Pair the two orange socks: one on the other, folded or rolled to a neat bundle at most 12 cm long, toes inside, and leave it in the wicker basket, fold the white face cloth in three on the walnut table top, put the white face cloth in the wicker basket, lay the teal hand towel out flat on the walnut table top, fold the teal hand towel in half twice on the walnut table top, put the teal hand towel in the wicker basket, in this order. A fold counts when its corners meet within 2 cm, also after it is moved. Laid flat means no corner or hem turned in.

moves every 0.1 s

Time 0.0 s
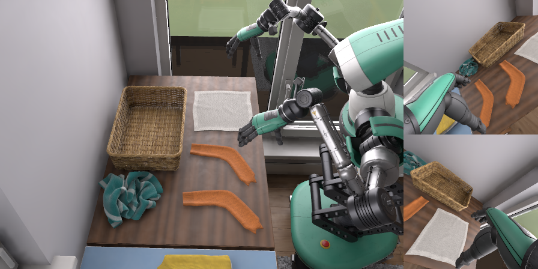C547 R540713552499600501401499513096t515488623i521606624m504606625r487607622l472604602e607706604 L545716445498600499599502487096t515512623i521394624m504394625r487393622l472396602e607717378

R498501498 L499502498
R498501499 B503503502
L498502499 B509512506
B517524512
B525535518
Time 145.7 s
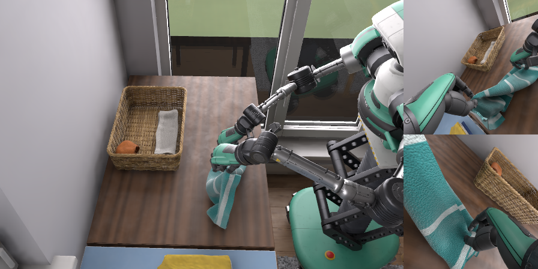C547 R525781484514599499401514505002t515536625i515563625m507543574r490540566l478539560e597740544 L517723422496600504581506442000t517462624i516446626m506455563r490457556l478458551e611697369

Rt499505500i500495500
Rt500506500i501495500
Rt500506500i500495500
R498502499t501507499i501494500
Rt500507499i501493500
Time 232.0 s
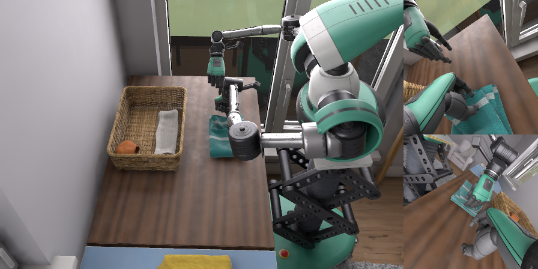C547 R517773576500599486499486401029t515517624i515577626m506544574r490540566l479539560e596718611 L529780538506597475526474407010t515472624i516439626m507456575r490460566l479461559e533717443

L500501501502500500500t500496500i500505500e502510497
Lt499496500i500506500e502509499
L499500502t499496500
L500501502499500500500t500496500i501506500e503508503
L500501502t500496500i501506499e504509504
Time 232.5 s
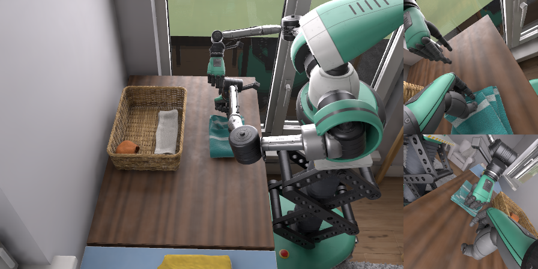C547 R517773576500599486499486401029t515517624i515577626m506544574r490540566l479539560e596718611 L528781539507597476526475407000t515466624i516445626m507456575r490460566l479461559e534721443

Lt500496500i501506499e503505502
Lt500496500i501506498
Lt500495500
Lt500494500
Lt500493499
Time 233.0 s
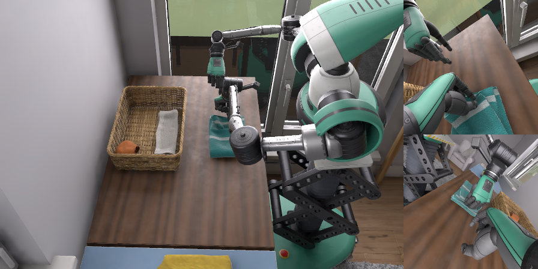C547 R517773576500599486499486401029t515517624i515577626m506544574r490540566l479539560e596718611 L528781540506597475526475407000t515464626i517448625m507456575r490460566l479461559e535722444

Lt500491499i500499500
Lt501491498i501504499m500500499r500500499
Lt501485495i502511496m500500497r500500497l500499498
Lt502481492i503519492l500500497
Lt502483493i503518493m500500497r500500497
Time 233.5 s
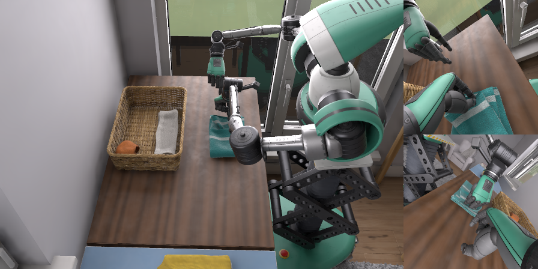C547 R517773576500599486499486401029t515517624i515577626m506544574r490540566l479539560e596718611 L528781540506597475526475407000t514457624i518449625m507456572r490460564l479461557e535722444

Lm500500497r500500497l501500497
Lm500500497r500500497
Lt504482493i504518492m500500497r500500497l501499498
Lt504480493i503518492m500500497r500500497l500500498
Lm500500497l500500498
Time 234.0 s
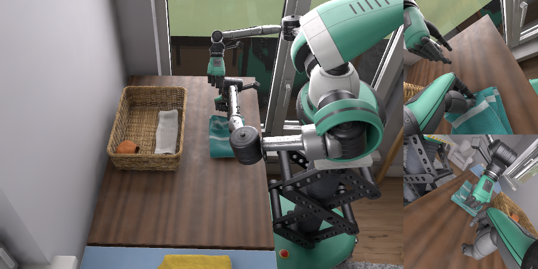C547 R517773576500599486499486401029t515517624i515577626m506544574r490540566l479539560e596718611 L528781540506597475526475407000t513458624i517450625m507456567r491460560l479460554e535722444

Lm500500497r500499497l500500498
L500498500m500500497l500499498
L500497501m500500497
L501495502500501500500m500499498r499499499
L503493503500503500500l500499499
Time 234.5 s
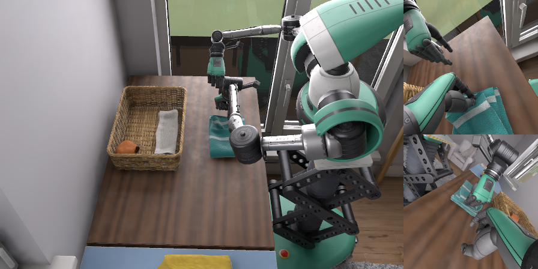C547 R517773576500599486499486401029t515517624i515577626m506544574r490540566l479539560e596718611 L529780540506597475525475406000t513457624i518450625m507456563r490459557l479459552e535722444

L505493504500506500500m500499499r499499499
L508495505501509500500r500499499
L510497505502512500500r500498499
L511499506502513500500
L511501506502513500500
